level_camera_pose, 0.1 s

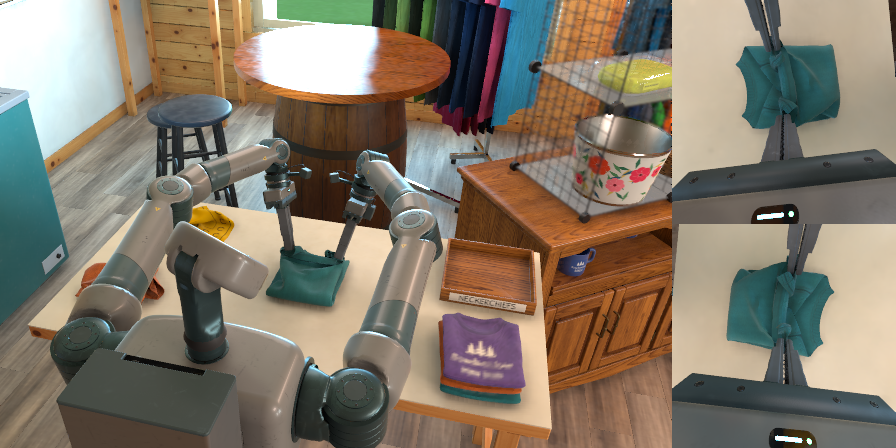R 34 982 1345, -30 93 -22, 22 30 93, 3. L -105 981 1378, 17 93 -34, -23 -30 -93, 2. Base. Camera 1045, 1 55 83, 100 -2 0
R508745586470593478522530593003 L474745595517593466477470407002 B500500500

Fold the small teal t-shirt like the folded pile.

R509751590470592476522531592002 L475750598517593466478470407001
